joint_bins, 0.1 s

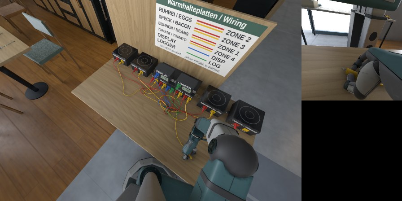R joints -82 60 94 73 -134, 143 331 795, 38 -36 -85, -68 -73 0, 1, tips 18 35 105, 19 57 106, 6 44 64. Torso joints 646. Base. Head 108 62. Camera -81 234 1579, -15 45 -88, 95 31 0

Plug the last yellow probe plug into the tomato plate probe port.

128 128 128 128 128 0 128 128 128 128 128 128 128 128 128 128 128 128 128 128 128
